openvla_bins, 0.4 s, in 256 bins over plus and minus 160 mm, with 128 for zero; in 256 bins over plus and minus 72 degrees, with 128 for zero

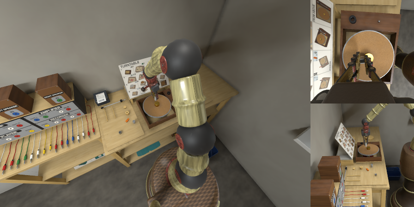R 8 -57 942, 16 50 85, 54 68 -50, 13. Base. Camera 900, 0 -59 -80

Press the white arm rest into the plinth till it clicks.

202 115 120 128 132 135 0 128 128 128
